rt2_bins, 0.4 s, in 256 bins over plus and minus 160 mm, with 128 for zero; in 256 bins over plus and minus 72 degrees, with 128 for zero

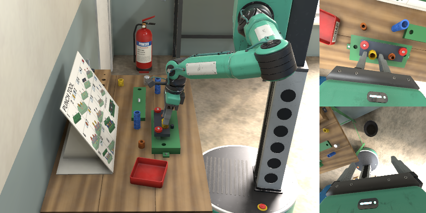R 478 -241 336, 0 0 -100, 0 -100 0, 110. L 376 466 98, 19 3 -98, 16 -99 0, 36. Base. Camera 233 1751 962, 11 -84 -53, -99 -14 2

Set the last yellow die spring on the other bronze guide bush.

0 128 128 128 128 128 128 0 153 89 162 127 131 128 158 128 128 128
